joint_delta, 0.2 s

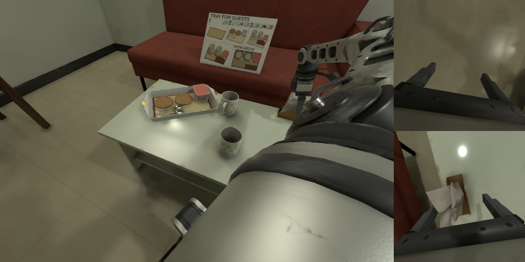R joints 27 96 -66 52 106 -70 116, 156 -752 82, -25 -9 -97, -34 94 0, 105. L joints 39 96 -40 67 97 -75 -7, 350 685 208, 25 8 -97, 34 -94 1, 107. Torso joints 32. Base. Head -45 48. Camera 96 -56 500, 47 -47 -74, -71 -71 0

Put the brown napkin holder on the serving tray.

R489481479481518529490500 B500500500 E501500
